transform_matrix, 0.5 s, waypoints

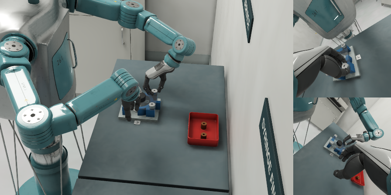R 419 -200 152, 0 0 -100, 18 98 1, 41, tips 15 19 124, 24 75 125, 7 75 125. L 474 44 72, 0 0 -100, 93 36 0, 17, tips 19 -31 124, 24 -64 126, 6 -61 124. Base. Camera 600 -1296 1062, -9 79 -61, 99 12 0
right matrix: -0.984 0.177 0.003 0.419 0.177 0.984 0.005 -0.200 -0.003 0.005 -1.000 0.152; gripper: 0.041; thumb: 0.015 0.019 0.124; index: 0.024 0.075 0.125; middle: 0.007 0.075 0.125
left matrix: -0.364 0.931 0.001 0.474 0.931 0.364 -0.005 0.044 -0.005 -0.001 -1.000 0.072; gripper: 0.017; thumb: 0.019 -0.031 0.124; index: 0.024 -0.064 0.126; middle: 0.006 -0.061 0.124
base: 0.000 0.000 0.000

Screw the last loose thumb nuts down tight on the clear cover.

right matrix: -0.984 0.177 0.004 0.418 0.177 0.984 0.005 -0.199 -0.003 0.006 -1.000 0.153; gripper: 0.042; thumb: 0.014 0.019 0.124
left matrix: -0.106 0.994 0.000 0.474 0.994 0.106 0.003 0.045 0.004 0.000 -1.000 0.071; gripper: 0.002; thumb: 0.014 -0.047 0.119; index: 0.022 -0.052 0.122; middle: 0.006 -0.056 0.123
base: 0.000 0.000 -0.001
